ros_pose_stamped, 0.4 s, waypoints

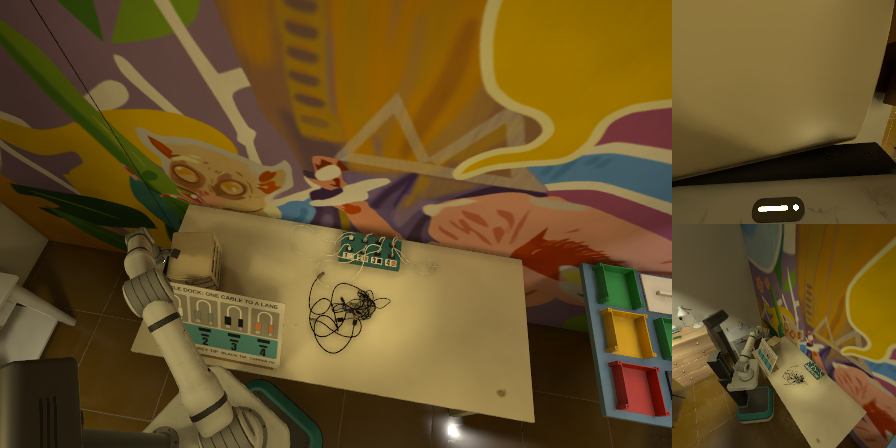R 261 561 803, -6 -32 -94, -72 -64 26, 0. Base. Camera 173 -166 2194, 41 26 -87, 62 -78 6
pose: {position: {x: 0.2614, y: 0.5611, z: 0.8027}, orientation: {x: 0.904, y: -0.393, z: 0.039, w: 0.161}}
gripper: {position: 0.0000}
base: {forward: 0.0000, left: 0.0000, turn_left: 0.000}

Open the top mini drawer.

pose: {position: {x: 0.2777, y: 0.5223, z: 0.8030}, orientation: {x: 0.937, y: -0.307, z: 0.058, w: 0.157}}
